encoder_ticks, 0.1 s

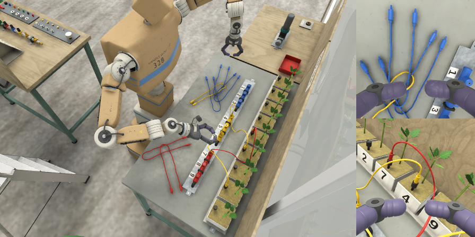R joints 44 63 -51 118 -23 -23 149, 521 -232 1074, 79 48 -38, 60 -74 29, 18, tips 0 -18 130, 0 17 130. L joints 121 49 -116 119 -77 12 -3, 359 327 1035, 7 0 -100, 94 35 7, 18, tips 0 17 130, 0 -17 131. Torso joints 560. Base. Camera 634 -775 2083, -27 45 -85, 86 51 0
2551,2761,1468,3391,1786,1787,3748,18,0,-18,130,0,17,130,3422,2610,731,3401,1168,2182,2018,18,0,17,130,0,-17,131,560,0,0,2048

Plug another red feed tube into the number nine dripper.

2647,2814,1423,3389,1654,1901,3545,18,0,-18,130,0,17,130,3423,2610,731,3401,1168,2182,2018,18,0,17,130,0,-17,131,560,0,0,2048
